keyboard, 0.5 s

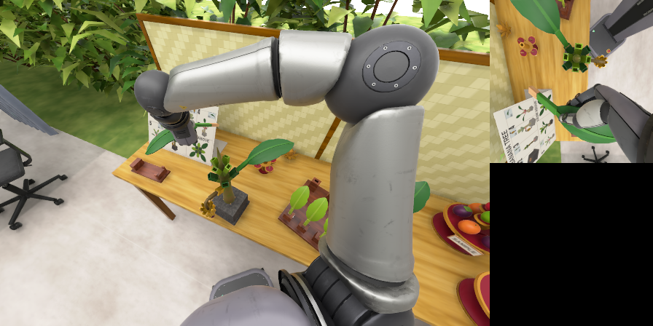R -155 306 373, -21 44 88, 11 90 -42, 3, tips 13 31 106, 17 48 106, 3 46 106, -11 45 103. Base. Camera 743, 0 79 62, 100 0 0

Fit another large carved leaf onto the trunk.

> a36 f26 s47 i3 e17 j10 x3
